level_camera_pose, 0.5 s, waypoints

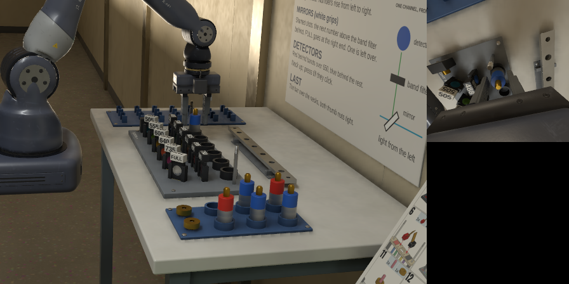R -20 445 1641, 1 100 0, 96 -1 27, 42. Base. Camera 505, 2 29 96, 100 -6 0
R495611660501600500596499527042 B500500500

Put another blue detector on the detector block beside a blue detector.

R495607660501600500596499527042
